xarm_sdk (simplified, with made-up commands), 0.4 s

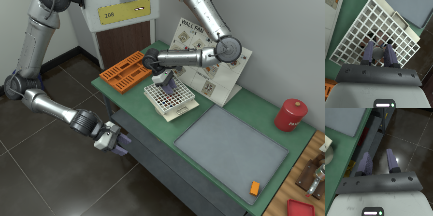R 485 -168 168, 45 62 -64, 81 -58 1, 38. L 250 132 136, 43 36 -83, 64 -76 0, 29. Base. Camera 959 -219 958, -58 25 -77, 40 92 0
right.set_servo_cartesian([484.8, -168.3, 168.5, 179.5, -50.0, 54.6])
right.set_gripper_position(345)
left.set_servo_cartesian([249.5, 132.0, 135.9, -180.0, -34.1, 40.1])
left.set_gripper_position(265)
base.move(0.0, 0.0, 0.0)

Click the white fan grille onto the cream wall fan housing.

right.set_servo_cartesian([484.8, -168.4, 168.5, 179.5, -50.0, 54.6])
left.set_servo_cartesian([249.7, 131.8, 127.5, -179.9, -34.1, 40.1])
left.set_gripper_position(193)
base.move(-0.1, 0.0, 0.0)
